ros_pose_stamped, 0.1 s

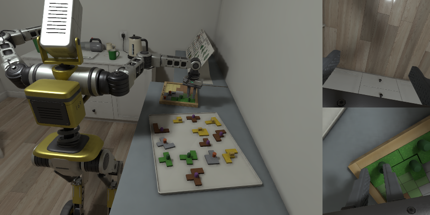R 364 -576 68, 0 -1 -100, 35 94 -1, 22. L 469 254 195, 0 0 -100, 0 100 0, 110. Base. Camera -693 -462 644, 84 5 -54, 9 -99 4
right_pose: {position: {x: 0.3641, y: -0.5761, z: 0.0685}, orientation: {x: 0.177, y: 0.984, z: -0.003, w: 0.001}}
right_gripper: {position: 0.0223}
left_pose: {position: {x: 0.4693, y: 0.2541, z: 0.1945}, orientation: {x: 0.000, y: 1.000, z: 0.000, w: 0.000}}
left_gripper: {position: 0.1100}
base: {forward: 0.0000, left: 0.0000, turn_left: 0.000}

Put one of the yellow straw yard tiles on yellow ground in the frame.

right_pose: {position: {x: 0.3331, y: -0.5976, z: 0.0755}, orientation: {x: 0.253, y: 0.967, z: -0.003, w: 0.001}}
right_gripper: {position: 0.0343}
left_pose: {position: {x: 0.4692, y: 0.2537, z: 0.1946}, orientation: {x: 0.000, y: 1.000, z: 0.000, w: 0.000}}
base: {forward: -0.0001, left: 0.0000, turn_left: 0.000}
